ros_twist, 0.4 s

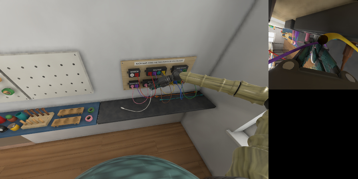R 747 -253 924, 25 74 -62, 1 -64 -77, 12. Base. Camera 133 -11 1435, 76 -10 -65, -13 -99 0

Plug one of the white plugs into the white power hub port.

twist: {linear: {x: 0.011, y: 0.009, z: -0.006}, angular: {x: 0.00, y: 0.00, z: 0.00}}
gripper: {position: 0.000}
cmd_vel: {linear: {x: 0.000, y: 0.000}, angular: {z: -0.004}}
